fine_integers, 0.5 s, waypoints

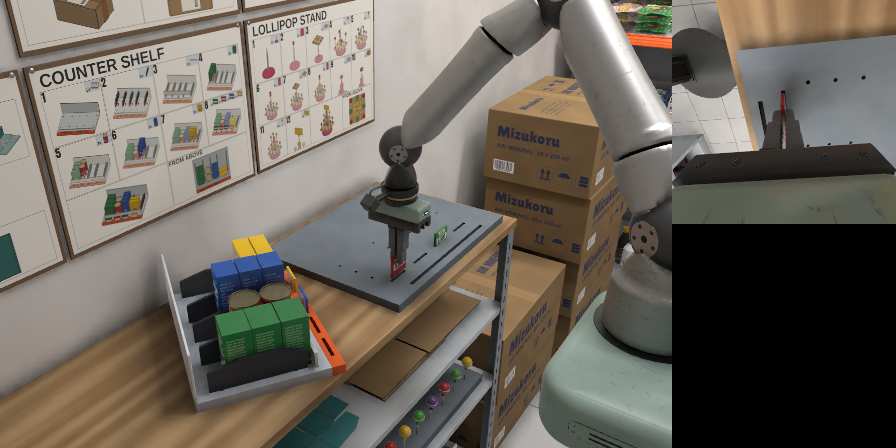R 506 -30 66, 1 0 -100, 100 1 1, 4. Base. Camera -77 885 688, 56 -69 -45, -79 -61 -3
50575,-3034,6597,22088,22281,46,397,0,0,0

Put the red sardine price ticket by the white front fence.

48484,1830,10963,18240,25621,95,21,2,-1,0
